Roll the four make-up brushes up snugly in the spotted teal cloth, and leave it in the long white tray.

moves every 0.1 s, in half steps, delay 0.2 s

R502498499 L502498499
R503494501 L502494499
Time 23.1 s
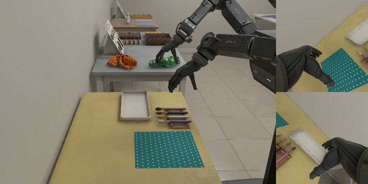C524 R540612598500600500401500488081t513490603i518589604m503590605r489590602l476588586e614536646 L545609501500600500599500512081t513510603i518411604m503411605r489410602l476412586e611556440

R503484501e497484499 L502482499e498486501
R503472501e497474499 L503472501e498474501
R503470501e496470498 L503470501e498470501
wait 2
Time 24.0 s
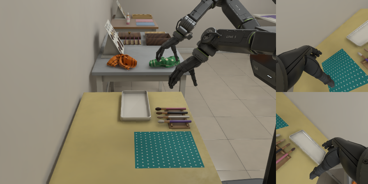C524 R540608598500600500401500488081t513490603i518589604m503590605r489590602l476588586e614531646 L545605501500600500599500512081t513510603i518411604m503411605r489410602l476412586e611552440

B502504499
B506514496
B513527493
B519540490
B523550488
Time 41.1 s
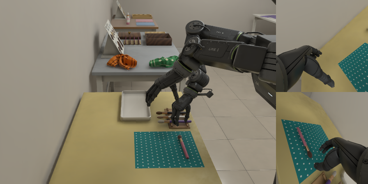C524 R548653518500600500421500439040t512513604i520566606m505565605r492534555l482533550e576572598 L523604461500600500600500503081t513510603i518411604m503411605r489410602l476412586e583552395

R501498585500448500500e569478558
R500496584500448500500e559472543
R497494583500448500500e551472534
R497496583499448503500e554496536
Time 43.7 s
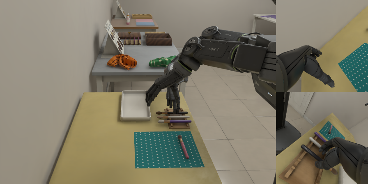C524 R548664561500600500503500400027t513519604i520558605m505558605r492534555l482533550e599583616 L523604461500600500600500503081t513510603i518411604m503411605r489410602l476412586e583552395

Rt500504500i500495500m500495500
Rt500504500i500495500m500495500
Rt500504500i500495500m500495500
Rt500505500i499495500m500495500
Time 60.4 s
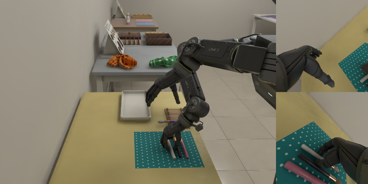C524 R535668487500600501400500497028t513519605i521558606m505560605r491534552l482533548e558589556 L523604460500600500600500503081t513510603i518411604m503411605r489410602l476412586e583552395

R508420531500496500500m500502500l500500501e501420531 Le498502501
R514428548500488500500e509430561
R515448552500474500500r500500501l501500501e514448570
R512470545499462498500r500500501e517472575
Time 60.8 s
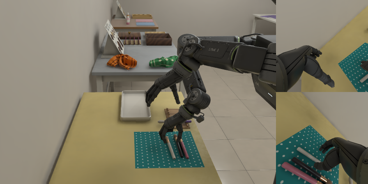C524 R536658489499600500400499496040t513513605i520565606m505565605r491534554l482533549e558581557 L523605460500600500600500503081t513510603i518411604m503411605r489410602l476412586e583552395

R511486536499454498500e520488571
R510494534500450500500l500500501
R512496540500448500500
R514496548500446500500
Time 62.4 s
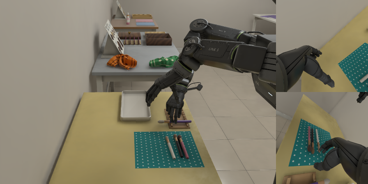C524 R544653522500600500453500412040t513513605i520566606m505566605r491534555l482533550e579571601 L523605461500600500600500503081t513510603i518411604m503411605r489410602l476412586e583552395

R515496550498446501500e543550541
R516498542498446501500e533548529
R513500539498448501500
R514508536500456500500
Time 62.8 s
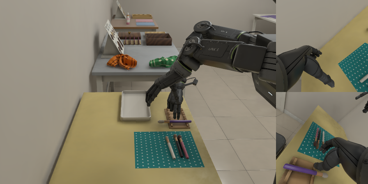C524 R546653531500600500478500402040t513513605i520566606m505566605r491534555l482533550e586574607 L523605461500600500600500503081t513510603i518411604m503411605r489410602l476412586e583551395

R511530536500468500500
R512548533
R510546522
hold
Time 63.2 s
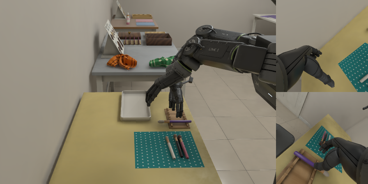C524 R548655536500600499501499400040t513513605i520566606m505566605r491534555l482533550e590580610 L523604461500600500600500503081t513510603i518411604m503411605r489410602l476412586e583552395

R503512505
hold
hold
hold
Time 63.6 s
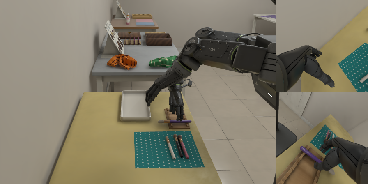C524 R549660539500600499503499400040t513513605i520566606m505566605r491534555l482533550e590583611 L523604461500600500600500503081t513510603i518411604m503411605r489410602l476412586e583552395

R501512497t500503500i500496500m500497500
R499526496502500499500t500505500i500494500m500495500
R501536494t500505500i500493500m500495500
R502534496t500505500i500493500m500495500
R502524499t500505500i500493500m500495500
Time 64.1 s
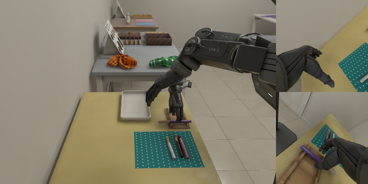C524 R549662538500600500503500400033t513516605i520561606m505562605r491534555l482533550e590584610 L523604461500600500600500503081t513510603i518411604m503411605r489410602l476412586e583552395

R502512499t500505500i500493500m500495500
Rt500505500i500493500m500495500
Rt500505500i500493500m500495500
Rt500505500i499492500m500495500
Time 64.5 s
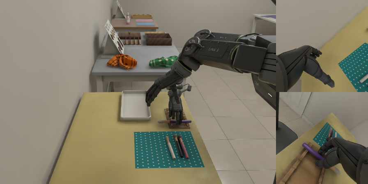C524 R548666538501600500503500400021t513522605i520553606m505556605r491534555l482533550e589586609 L523604461500600500600500503081t513510603i518411604m503411605r489410602l476412586e583552395

Rt499505500i499492499m500495500
Ri499496499m500495500
Rt500501500m500494500
Rt500501499m500494500
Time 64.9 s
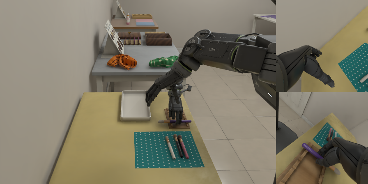C524 R549666538500600500503500400011t513525605i520547607m505550605r491534555l482533550e588586609 L523604461500600500600500503081t513510603i518411604m503411605r489410602l476412586e583552395

Rt500504499i500497499m500498500
Rt500511497i499495498m500499498l500500499
Rt501512497i499495498m500499498r500500498l500500498
R502494499m499498498l501500498
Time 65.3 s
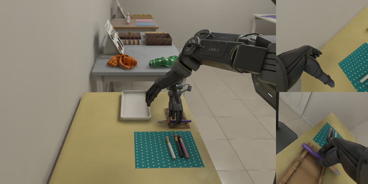C524 R548666538500600500503500400009t513524605i520546606m506546606r491534555l482533550e588586609 L523604461500600500600500503081t513510603i518411604m503411605r489410602l476412586e583552395

R500470493t501509498i499494498m499496498r500500498l501500498e497480499
R496446486r500500498l501500498
R490438470500508500500
R484448458500518500500r500500498l500500498
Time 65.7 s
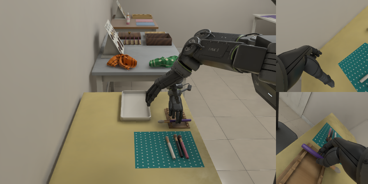C524 R548663537500600500503500400008t512526605i521546606m505548605r492534553l482533548e588584609 L523604461500600500600500503081t513510603i518411604m503411605r489410602l476412586e583552395

R484466458500530500500
R487482465500540500500
R489492469500546500500t502510498r500501499l500501499
R490496466498550501500e484488486
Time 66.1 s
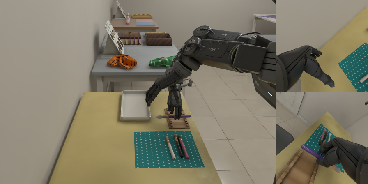C524 R546657532501600501493501400008t512526605i521545606m505547605r492534551l482533546e586580608 L523605461500600500600500503081t513510603i518411604m503411605r489410602l476412586e583552395

R486496457498550501500e479500483
R485498450498550501500e475512480
R481498445498550501500e472522475 Le498502501
R480498444498550501500
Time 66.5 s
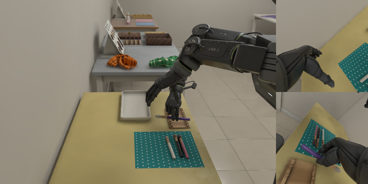C524 R544656527501600501468501405008t512526605i521546606m505547605r492535550l482534545e584578606 L523604461500600500600500503081t513510603i518411604m503411605r489410602l476412586e583552395

R480498444499552503500
R478498445499552503500
R478498445499552503500
R478498445498552501500
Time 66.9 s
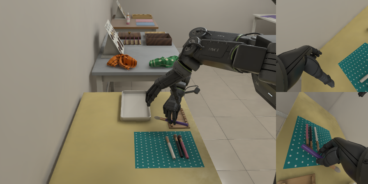C524 R541656519501600501444501417008t512526605i521546606m505547605r492535550l482534545e580582602 L523604461500600500600500503081t513510603i518411604m503411605r489410602l476412586e583552395

R478498445498552501500
R478498445498552501500
R480498444499552503500
R480498444499552503500e458526427
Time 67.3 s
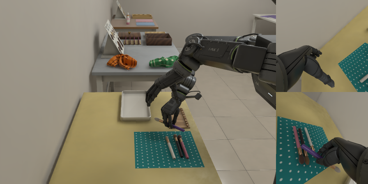C524 R537656510501600500424501435008t512526605i521546606m505547605r492535550l482534545e575588596 L523604461500600500600500503081t513510603i518411604m503411605r489410602l476412586e583552395

R480498444501550502500
R480500446501550502500e458508420
R485500455500550500500e464510423
R489500464499550503500e468498428
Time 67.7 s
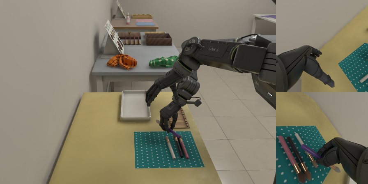C524 R533656502500600500409500458008t512526605i521546606m505547605r492535550l482534545e569592586 L523604461500600500600500503081t513510603i518411604m503411605r489410602l476412586e583552395

R491500472499552503500t503510497i498494498m500497499r500500499e470486431
R491504475501550502500e469472427
R487526465500538500500e471474414
R483550456e474482409
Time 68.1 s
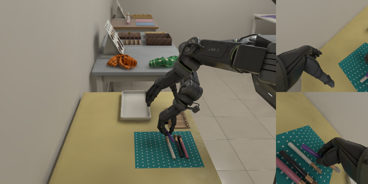C524 R531656496500600500401500484008t512526605i520546606m505548605r492535550l482534545e563593574 L523605461500600500600500503081t513510603i518411604m503411605r489410602l476412586e583552395

R485566462e483502423
R489566476
R496548491
hold
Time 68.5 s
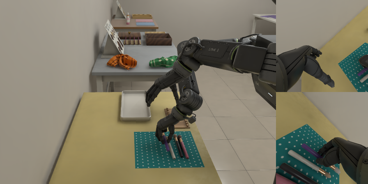C524 R529664490500600500400500497008t513526605i520546606m505548605r492535549l482534545e559590562 L523605460500600500600500503081t513510603i518411604m503411605r489410602l476412586e583552395

R503510501
hold
hold
hold
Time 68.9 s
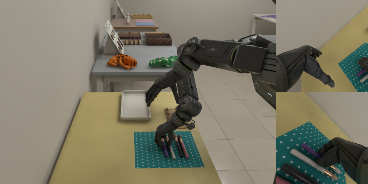C524 R528669489500600500400500497008t513526605i520546606m505548605r492535549l482534545e559592559 L523604461500600500600500503081t513510603i518411604m503411605r489410602l476412586e583552395

Rt500509497i499494498
hold
hold
hold
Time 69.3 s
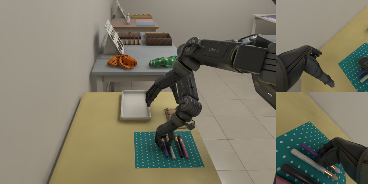C524 R528669489500600500400500497008t512526605i520546606m505548605r492535549l482534545e559592559 L523604460500600500600500503081t513510603i518411604m503411605r489410602l476412586e583552395

hold
hold
hold
hold
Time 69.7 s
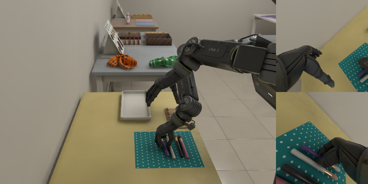C524 R528669489500600500400500497008t512526605i521545606m505548606r492535549l482534545e559592559 L523604460500600500600500503081t513510603i518411604m503411605r489410602l476412586e583552395

hold
hold
Rt501507499i499498499m500499499r500500501
R501496502t501498500i500507500m500507500r500499502l501499502
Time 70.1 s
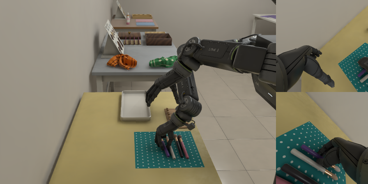C524 R528669489500600500400500497008t512526605i521545606m505548606r492535549l482534545e559592559 L523604460500600500600500503081t513510603i518411604m503411605r489410602l476412586e583552395

R501488502t501490500i500516500m500515500r500498503l500499503
R501478502t501487500i501517500m500516500r500499505
R505454504i499514500
R510432508i499507499l500500501e496446512
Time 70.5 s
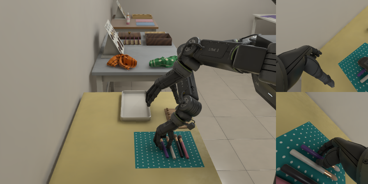C524 R528668489500600500400500497029t512519605i521559606m505561606r492533553l482533547e559592559 L523604460500600500600500503081t513510603i518411604m503411605r489410602l476412586e583552395

R520422520501494502500l500500501e497420525
R530428535501486502500l500500501e503422541
R531448537502472499500l500500501
R526470533502462499500
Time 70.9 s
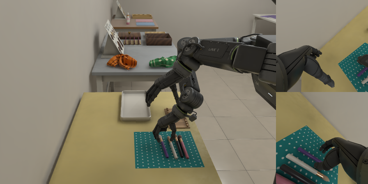C524 R530659491499600500400499496040t512513605i520565605m505565605r492534555l482533549e559586561 L523604460500600500600500503081t513510603i518411604m503411605r489410602l476412586e583552395

R521486525502454499500l501500501e516488558
R516494521500450500500e518494557
R519496521500448500500e520492556
R522496526500448500500e522484555
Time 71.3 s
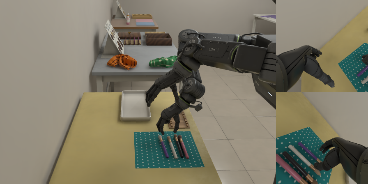C524 R534654496499600500404500473040t512513605i520566605m505566605r492534555l482533550e561578571 L523605461500600500600500503081t513510603i518411604m503411605r489410602l476412586e583552395

R526496533500448500500
R528496536499450498500
R529498538499450498500
R532498539499450498500
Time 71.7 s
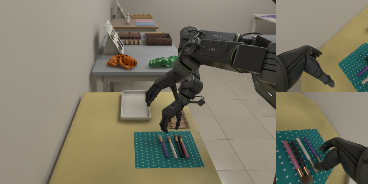C524 R536653499499600500413499451040t513513605i520566605m505566605r492534555l482533550e563577578 L523604461500600500600500503081t513510603i518411604m503411605r489410602l476412586e583552395

R532498539500450500500
R532498539500448500500
R531498537502448499500e526470536
R531498537502448499500e524470530
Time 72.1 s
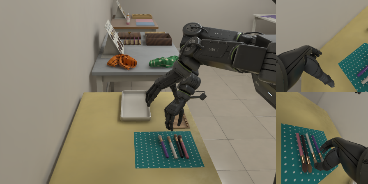C524 R541653505499600500429500429040t512513605i520566605m505566605r492534555l482533550e568573586 L523604461500600500600500503081t513510603i518411604m503411605r489410602l476412586e583552395

R531498537502448499500e521466522
R531498537500448500500e517452511
R532498539499448498500e510436493
R531496537500450500500e505432482
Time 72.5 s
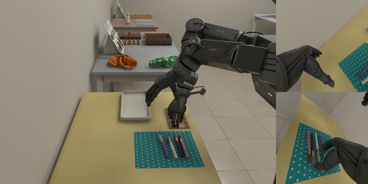C524 R546653511500600501452501412040t513513605i520566605m505566605r492534555l482533550e572569592 L523604461500600500600500503081t513510603i518411604m503411605r489410602l476412586e583552395

R527496537500452500500e511460498
R526496536501452502500e522512531
R530498535500450500500e535558561
R532498534500450500500e541578571
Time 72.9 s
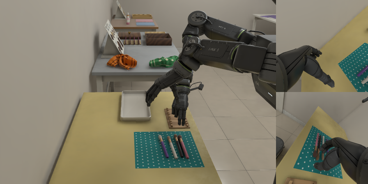C524 R550653518499600501480501402040t513513605i520566605m505566605r492534555l482533550e575560593 L523605461500600500600500503081t513510603i518411604m503411605r489410602l476412586e583552395

R526498529499462498500e533562550
Re520540527
hold
R504498499
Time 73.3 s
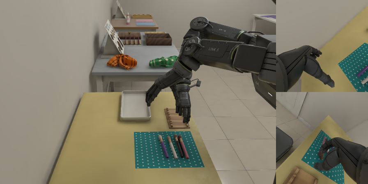C524 R554653522499600500501500400040t513513605i520566605m505566605r492534555l482533550e580570601 L523604461500600500600500503081t513510603i518411604m503411605r489410602l476412586e583552395

R502498499500498500500
hold
hold
hold
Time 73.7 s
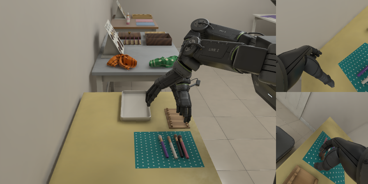C524 R554653522500600500503500400040t513513605i520566605m505566605r492534555l482533550e581571602 L523604461500600500600500503081t513510603i518411604m503411605r489410602l476412586e583553395

hold
Lr500501500
Li501500500m501500500r500517501l501507503
Li502500500r501544490l503531505
Lm502500500r502553464l506551488
Lr502537457l505546464
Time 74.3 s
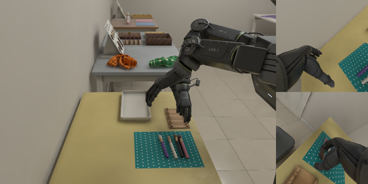C524 R554653522500600500503500400040t513513605i520566605m505566605r492534555l482533550e581571602 L523604461500600500600500503081t513510603i519411604m504411605r490430602l478423590e583553395

Ll505522461
Ll501503476
Lr500500497l500499494
Rt500503500i500497500m500497500 L504502499500502500500t500498501i500505501m500503500r500499496l500500497
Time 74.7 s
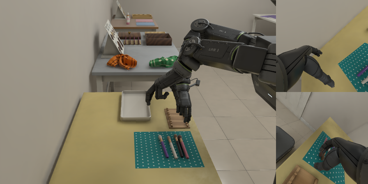C524 R554653522500600500503500400040t513513605i520566605m505566605r492534555l482533550e581571602 L523604461500600500600500503081t513510603i520411604m505411605r492467561l482468555e583553395

R505502497t500505499i500498500m500498499 L514514500500514500500t500492501i500511501m500508500r500499496l500500498
R507504496t500507499i500497500m500497499r500500498l500500498e496512498 L525530503500530500500t500489501i500514501m500512500
R508506495t500501500i500500501m500499500r500500501l500500501e497516499 L535542503500542500500t500488501i500512500m500512500
R510508493i500499500r500500501l500500501e497520499 L541548504500548500500t500488500i500511500m500512500
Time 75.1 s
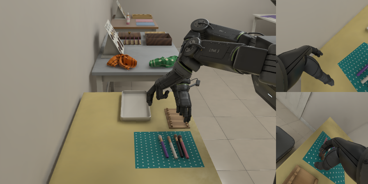C524 R554653522500600500503500400035t513516604i520564605m505563605r492534555l482533550e581571602 L523605461500600500600500500075t513506604i520419606m505416605r492466556l482467550e583553394

R509508492r500500501e497520499 L543550503500550500500t500488500i500511500m500512500
R509510492e497520499 L543550503500550500500t500489500i500504500m500512500
R509510492e497518499 L543550503502550499500t500496500i500505500m500505500
R509512492e497520499 L543552503502550499500t500497500m500504500
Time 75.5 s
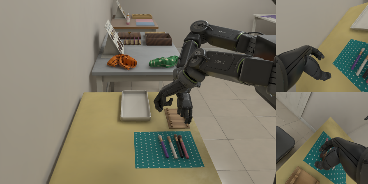C524 R556654521500600500503500400034t512517605i520562605m505563605r492534556l482533550e581574602 L530614462500600499596500472043t513489605i520434606m505433605r492466556l482467550e587558388

R511514491e496520498 L542552506502550499500t500497500
R511514491e496520498 L542552506501550502500t500496500
R512516492e497526499 L542550506501550502500t500493499i500504499m500504499r500500499
R511518491 L544550505500550500500t500499500i500501500m500501500r500500499
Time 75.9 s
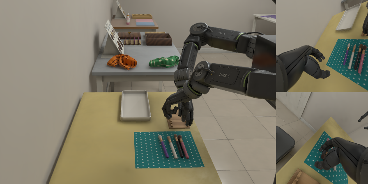C524 R557656520500600500503500400034t512517605i520562605m505563605r492534556l482533550e580576602 L535621462500600500587500450037t513486605i520437606m505437605r492466556l482467550e589562385

R510518493 L543550503502548499500r499500500
R510520493 L543552503502548499500i500498500m500498500r500500501
R507518493 L541552504502548499500t500501500m500499500
R506520494 L541550504500550500500
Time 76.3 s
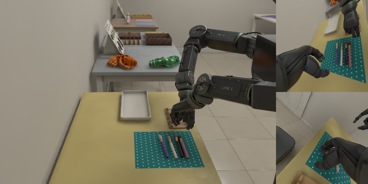C524 R558659519500600500503500400034t512517605i520562605m505563605r492534556l482533550e580580602 L542630463500600500568500427033t513484605i520438605m505438605r491466555l482467550e591567381

R507518496 L542550506500550500500
R505518497 L542550506500550500500
R506516498 L542550506500550500500
R503516498 L542550506500550500500
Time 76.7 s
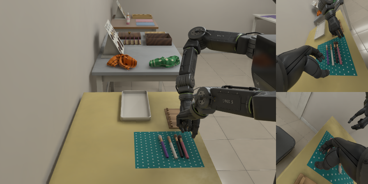C524 R559662518500600500503500400034t512517605i520562605m505563605r492534556l482533550e579581601 L548637464500600500549500413034t513484605i520437605m505437605r492466556l482467550e592570380

R504514499 L541550504500550500500
R503512501 L539548505500550500500e487526509
R503512501 L537548505500546500500e485522510
R502510499 L536552508500540500500
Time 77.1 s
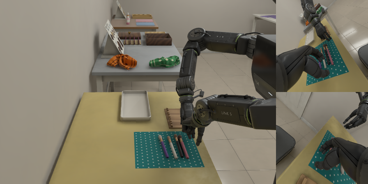C524 R559665518500600500503500400034t512517605i520562605m505563605r492534556l482533550e578582600 L554645464500600500525500403034t513484605i520437605m505437605r492466556l482467550e591574381

R502510499 L532570513500526500500
R502508499 L529592519
R503508501 L521596517500506500500
R503506501 L514586510
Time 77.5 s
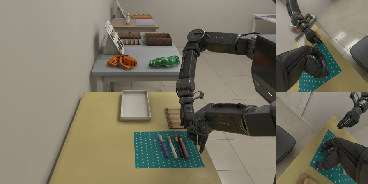C524 R559666518500600500503500400034t512517605i520562605m505563605r492534556l482533550e578583600 L559654466500600500505500400034t513484605i520437605m505437605r492466556l482467550e588578382

L508556505e485526514
L506530501e491510508
hold
hold
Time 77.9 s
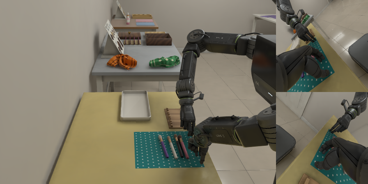C524 R559667518500600500503500400034t512517605i520562605m505563605r492534556l482533550e578584599 L561667467500600500503500400034t513484605i520437605m505437605r492466556l482467550e585585386

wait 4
L503498501
hold
hold
R502500499
R502502499 L503502501
R502504499499498498500 L504504499503500501500
R502506499 L504506499
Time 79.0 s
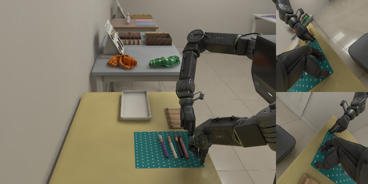C524 R559667518500600500503500400034t512517605i520562605m505563605r492534556l482533550e578584600 L561667467500600500503500400034t513484605i520437605m505437605r492466556l482467550e584585386

R502506499 L503506501
R503506501 L503506501500500500500
R503506501 L503506501
R503506501 L503506501
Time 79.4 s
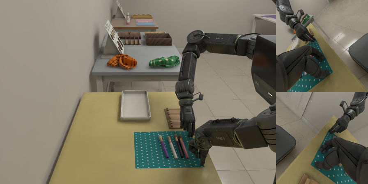C524 R559669517500600500504500400034t512517605i520562605m505563605r492534556l482533550e578585599 L561668467500600501503501400034t513484605i520437605m505437605r492466556l482467550e584586386

R503506501
Rt500499500 L503504501
hold
hold
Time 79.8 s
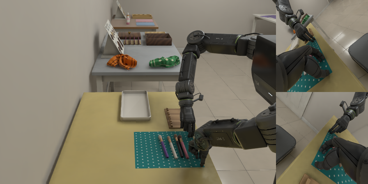C524 R559669517500600500504500400034t512517605i520562605m505563605r492534556l482533550e578585599 L561669467500600500503500400034t513484604i520437605m505437605r492466556l482467550e584586386

hold
hold
hold
Rt500502500i500498500m500498500 Lt500497500i500502500m500502500
